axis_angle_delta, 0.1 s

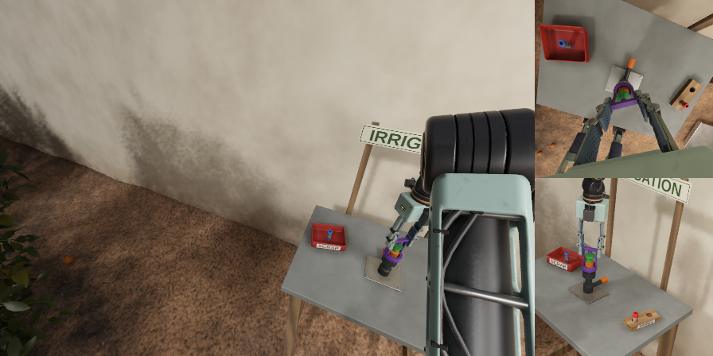R 588 -1 959, 0 0 -100, 57 -82 0, 50. Base. Camera -2 172 1554, 72 34 -61, 43 -90 0

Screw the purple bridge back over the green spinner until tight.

position: 0.0 0.1 0.0; rotation: 0.02 0.01 -1.00 24.0; gripper: 3.8
